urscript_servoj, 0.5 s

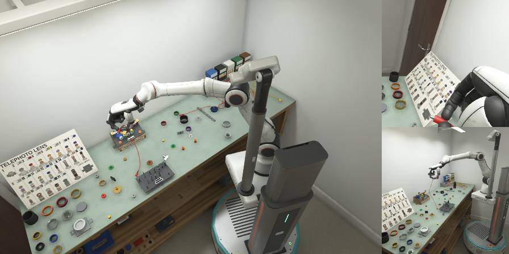R joints -63 24 77 24 38 -32, 311 736 1170, -18 32 -93, 36 90 24, 0, tips 24 50 155, 27 75 157, 9 64 89, -14 61 79, -31 59 72. Torso joints 513. Base. Camera -673 519 2110, 69 -12 -72, -23 -97 -7
servoj([-1.0975, 0.4130, 1.3398, 0.4161, 0.6614, -0.5571])
rq_move(255)
set_thumb([0.024, 0.050, 0.155])
set_index([0.027, 0.075, 0.157])
set_middle([0.009, 0.064, 0.089])
set_ring([-0.014, 0.061, 0.079])
set_little([-0.031, 0.059, 0.072])
set_torso([0.513])
set_base([0.000, 0.000, 0.0000])

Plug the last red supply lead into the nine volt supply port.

servoj([-1.1315, 0.3622, 1.2970, 0.3730, 0.6687, -0.4965])
set_thumb([0.026, 0.055, 0.153])
set_index([0.028, 0.070, 0.154])
set_middle([0.009, 0.063, 0.089])
set_ring([-0.014, 0.062, 0.079])
set_little([-0.030, 0.059, 0.073])
set_base([0.000, 0.000, 0.0001])
